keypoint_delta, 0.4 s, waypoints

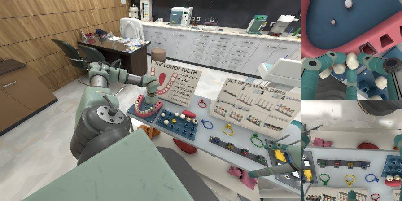R 405 392 59, 0 100 0, -58 0 82, 142, tips 0 -82 147, 71 41 147, -71 41 147. L 6 596 491, 0 100 2, 68 -2 73, 21, tips 0 19 147, 17 -9 146, -16 -9 146. Base. Head 54 46. Camera 648, 0 72 69, 100 0 0

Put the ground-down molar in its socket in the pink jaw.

R500500500 L540451488503499505497499493t500503500i502498500m497498500 B500500500
